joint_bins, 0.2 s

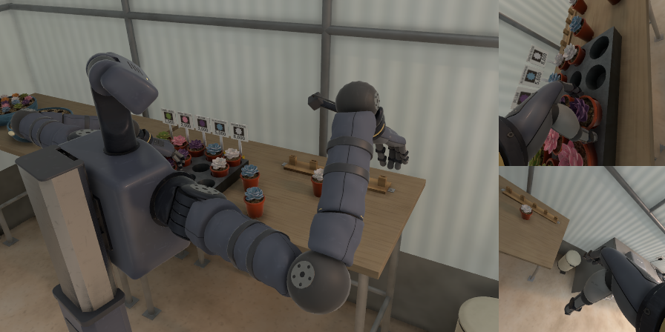R joints 62 100 -18 113 101 -93 20, 364 -450 389, 0 0 -100, 100 0 0, 96, tips 15 -12 123, 21 106 124, 4 106 125, -13 107 122, -28 104 102. L joints 78 98 -97 122 73 -34 -13, 427 415 68, 17 22 -96, -79 62 0, 83, tips 15 2 125, 24 -95 126, 6 -96 125, -10 -41 61, -21 -40 56. Torso joints 648. Base. Camera -381 -840 875, 61 62 -49, 69 -72 -6

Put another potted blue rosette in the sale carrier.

128 128 128 128 128 128 128 255 128 128 128 128 128 128 128 128 128 128 128 128 128 128 128 130 130 134 130 134 121 125 221 128 128 128 128 128 128 128 128 128 128 128 129 128 128 128 128 128 128 128
